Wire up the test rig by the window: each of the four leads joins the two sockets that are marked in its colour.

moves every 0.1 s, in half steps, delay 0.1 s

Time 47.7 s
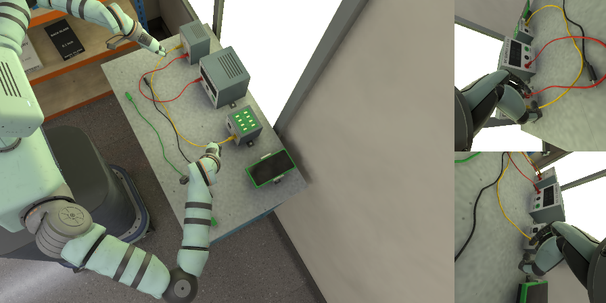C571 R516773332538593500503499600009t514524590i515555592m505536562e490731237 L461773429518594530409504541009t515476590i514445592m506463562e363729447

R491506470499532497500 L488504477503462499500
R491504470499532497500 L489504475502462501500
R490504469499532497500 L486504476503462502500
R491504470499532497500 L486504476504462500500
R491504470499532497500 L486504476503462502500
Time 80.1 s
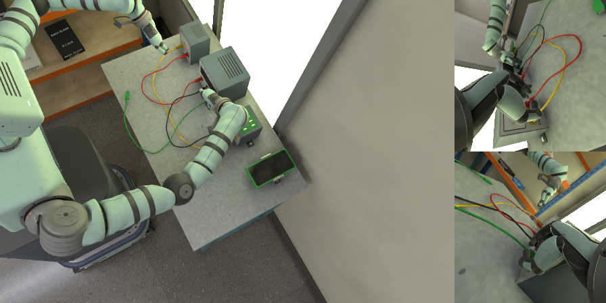C571 R505784390486594529446468577006t516526591i515554592m505536562e486745300 L464774435532593518442504581008t514475591i514445592m505463562e366735446

R480446478t496498499 L444496501496474503500
R471442461t499502500i500498500e524492445 L443494500497476501500
R478448437499500497500t502504500i500498500e527492423 L441494499496476500500
R494458416499502493500t503504500e524492411 L442494502495474502500
R517476407497504489500 L443496503496474503500
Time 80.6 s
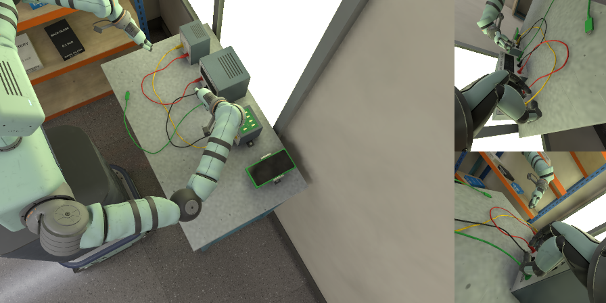C571 R501771382487595529446469578009t512524590i515554592m505536562e492743286 L449774437526594522424506565008t514475591i514445592m505463562e349726446

R540490403496506486500 L443494503498474503500
R549498404497506485500 L443496503496474503500
R549498404497506485500 L443496503496476503500
R549498404497506485500 L443494503497476501500
R549496404498504483500 L443496503497474501500
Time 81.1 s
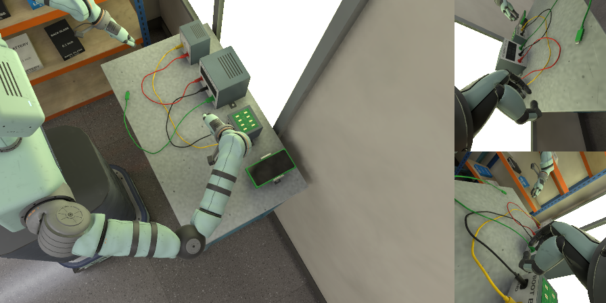C571 R511768356502596527447478582006t515526590i515553592m505536562e494741262 L433773438519595524410507544008t514475591i514445592m505463562e337706442

R548498405497504485500 L443496500496474503500
R550498406497506485500 L443494500496474503500
R549498408495506484500 L443498500496476503500
R547498407496506482500 L447504500497476501500
R545496411498506483500 L459516500497476501500
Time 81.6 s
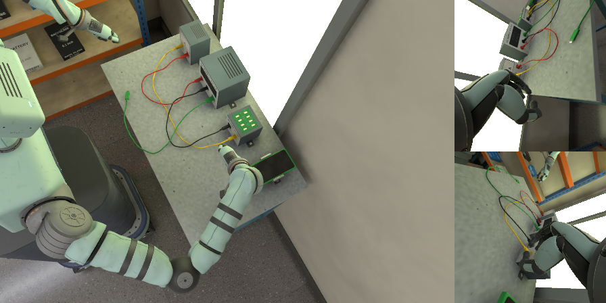C571 R526768331518595525448488585006t515526590i515553592m505536562e491738243 L418773439512596525402506521008t514475591i514445592m505463562e335684434

R542496416497506485500 L472526501496478503500
R534500434497506489500 L487528499498484503500
R524500456498504492500 L496524500499490502500
R510498478
L497502498
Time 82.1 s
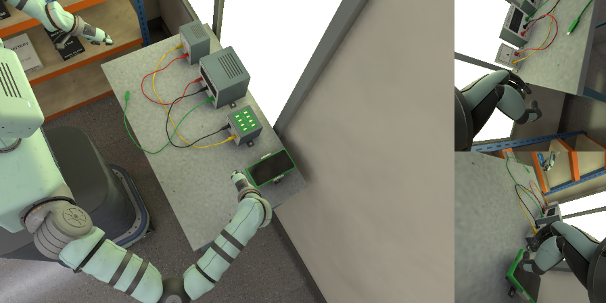C571 R536769311531593522451495587006t515526590i515553592m505536562e486736231 L412779439506597524400506504008t514475591i514445592m505463562e332688434

R498496499 L497498498
R498496499
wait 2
R497498501
L497500498
R497496501
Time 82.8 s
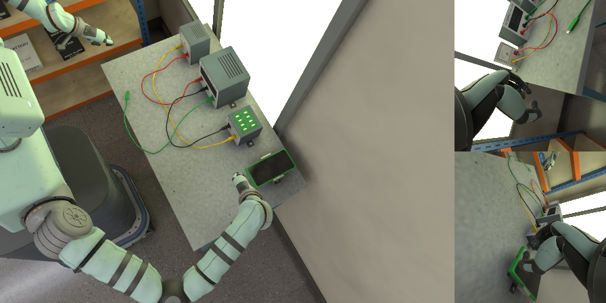C571 R537769310531593521452496587006t515526590i515553592m505536562e486735231 L412779439506597524400505504008t514475591i514445592m505463562e332688435

hold
hold
hold
B500497500
B499487500
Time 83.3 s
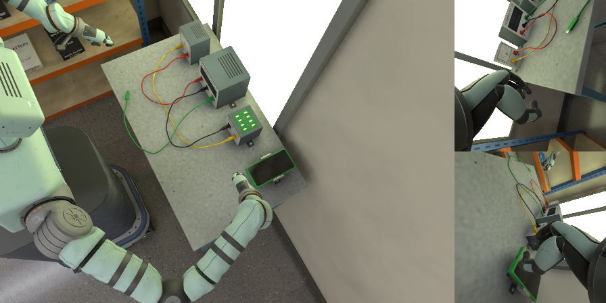C571 R537768310531593521452496587006t515526590i515553592m505536562e486735231 L412780439506597524400505504008t514475591i514445592m505463562e332688435

L499496497 B498473499
B498460499
B497450499
B497443498
B497440498
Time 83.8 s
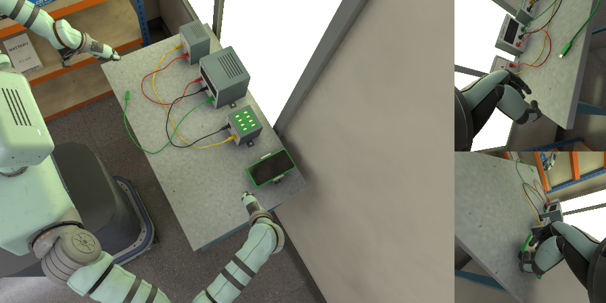C571 R545769292531593521452496588006t515526590i515553592m505536562e492735216 L421780421506597524400505504008t514475591i514445592m505463562e340688420

B497442499
R496496503 B497447499
B497455499
B498466499
B499479499
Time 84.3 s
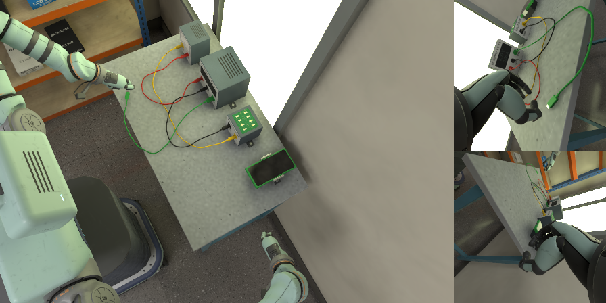C571 R558769265531593522452496588006t515526590i515553592m505536562e505735188 L435779395506597524400505504008t514475591i514445592m505463562e354688393

hold
hold
hold
hold
hold
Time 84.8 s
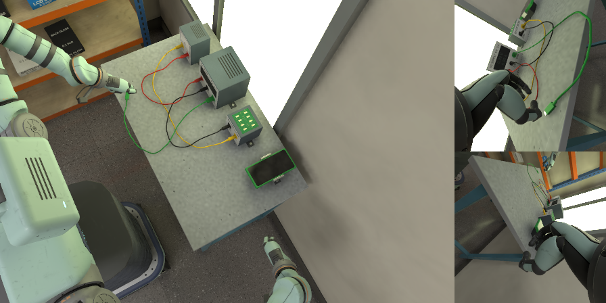C571 R559768263531593521452496588006t515526590i515553592m505536562e507735183 L436780393506597524400506505008t514475591i514445592m505463562e356688388

hold
hold
hold
hold
hold
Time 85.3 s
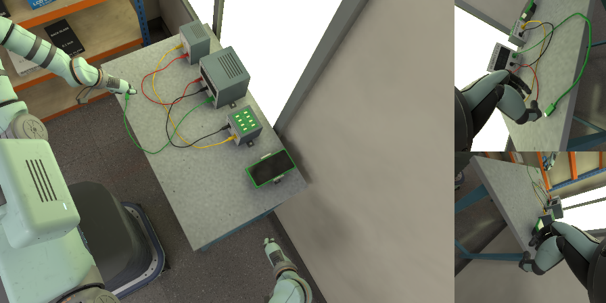C571 R559768262531593521452496588006t515526590i515553592m505536562e507735183 L436780392506597524400505505008t514475591i514445592m505463562e356688388

L496510500
L494522499500498500500
L494526499
L494522499
L496510500
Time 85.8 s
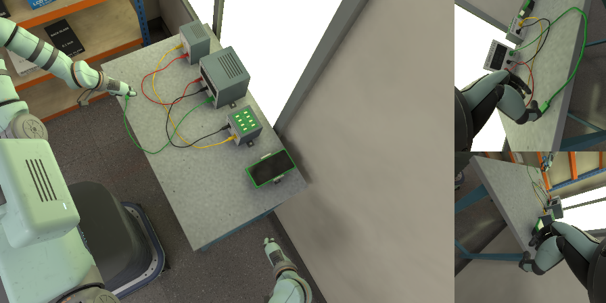C571 R559768262531593521452496588006t515526590i515553592m505536562e507735183 L435785392506597524400505504008t514475591i514445592m505463562e357691390

hold
hold
L496516498500498500500
L498536499500496500500
L498534499
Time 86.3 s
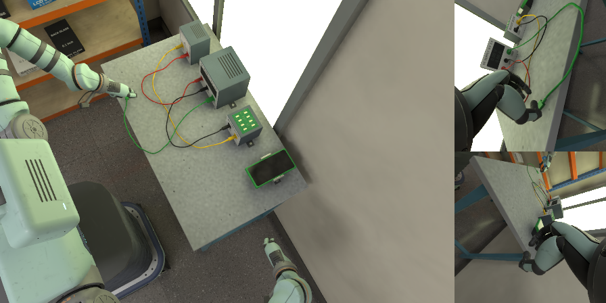C571 R559768262531593521452496588006t515526590i515553592m505536562e507735183 L435788392506597524400505503008t514475591i514445592m505463562e358693391

L498524499
L498518499
L496514498
L496508498
hold
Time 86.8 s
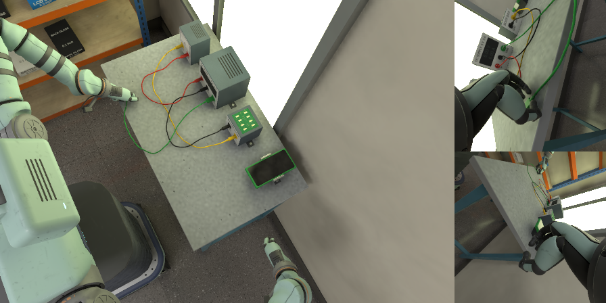C571 R559768262531593521452496588006t515526590i515553592m505536562e507735183 L435795393506597524400505502008t514475590i514445592m505463562e360699394

Lt501501501
hold
Lt501499501i500503500
Lt501497500i501505500
hold
Li501505500
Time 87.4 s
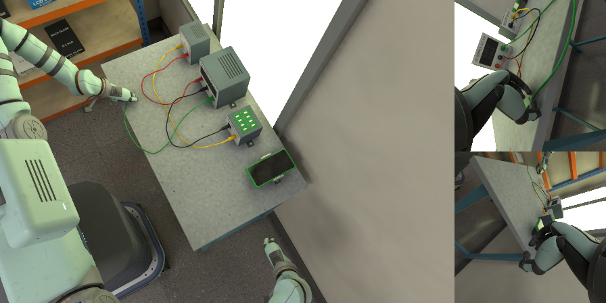C571 R559768262531593521452496588006t515526590i515553592m505536562e507735183 L435795392506597524400505502005t514474590i515448591m505463562e360699394

Lt500498501i500504501
Li500504501
Lt500503501i500504501
Li501505500
hold
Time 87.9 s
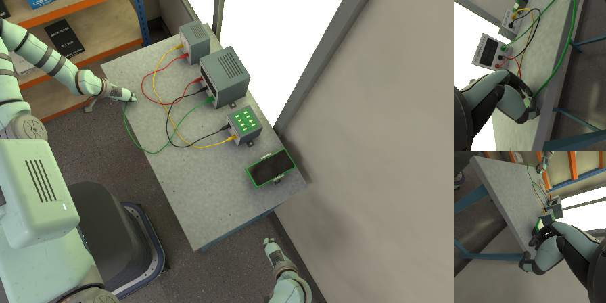C571 R559768262531593521452496588006t515526590i515553592m505536562e507735183 L435795392506597524400505502002t514472590i516453591m505463562e360699394

Li500504500
Lt501497499i500501499
Lt501494498i500503498m500500498
Lt501491497i501505497m500500497
Li501506497
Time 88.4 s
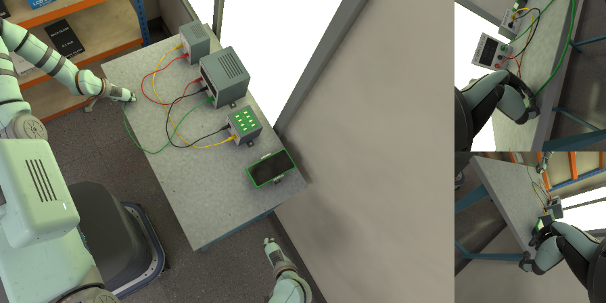C571 R559768262531593521452496588006t515526590i515553592m505536562e507735183 L435795392506597524400505502000t514471589i516456590m505463561e360700394

Lm500500497
Li501507497
Lt501492497m500500497
Lm500502498
Lm500502498
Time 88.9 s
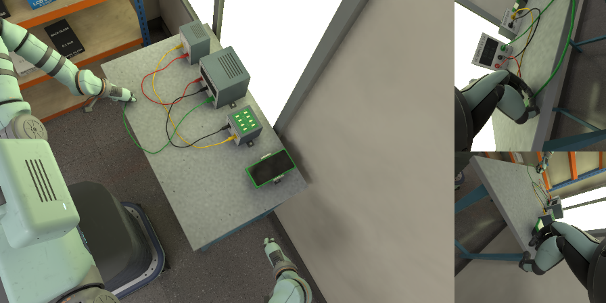C571 R559768262531593521452496588006t515526590i515553592m505536562e507735183 L435795392506597524400505502000t514470589i517457590m505463557e360700394

Li500505498m500502498
Lm500502498
hold
hold
hold
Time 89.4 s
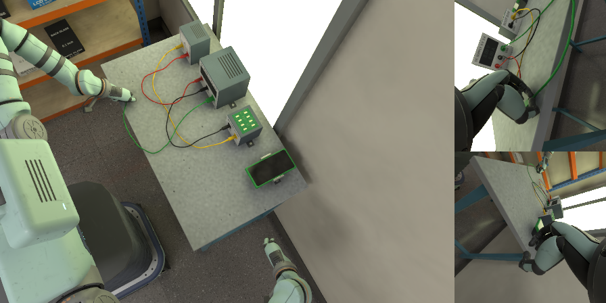C571 R559768262531593521452496588006t515526590i515553592m505536562e507735183 L435795392506597524400505502000t514470589i516457591m505466554e360700394

hold
hold
hold
L500488500
L503474499500502500500
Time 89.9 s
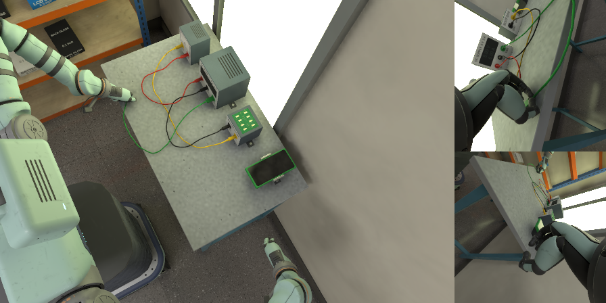C571 R559768262531593521452496588006t515526590i515553592m505536562e507735183 L435795392506597524400505502000t514470589i516457591m505466554e360700394

L517462493498506499500
L534454487496512500500
L549442481494518499500i501505497
L559430475495524497500
L558424465493526496500i501505498
